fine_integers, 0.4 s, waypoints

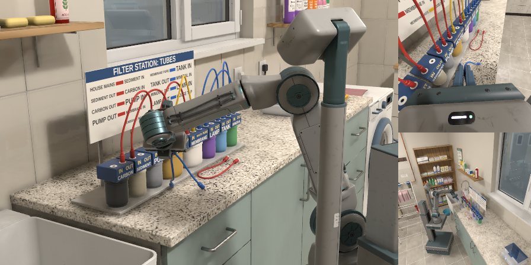R 426 301 1071, 70 -49 -52, -57 -82 -1, 5. Base. Camera -928 884 1523, 86 -43 -26, -45 -89 -2
42593,30084,107065,23974,-7590,13460,485,0,0,0

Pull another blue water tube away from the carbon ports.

41692,34167,96319,24035,-6521,14152,0,-1,1,-6
